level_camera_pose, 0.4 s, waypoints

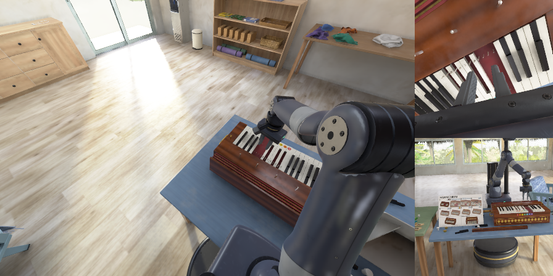R 264 562 414, 1 100 0, -67 1 75, 28. Base. Camera 775, 0 78 63, 100 0 0
R566641353501600500433501575028 B500500500

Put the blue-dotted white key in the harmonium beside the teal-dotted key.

R577640335500600499431501573028
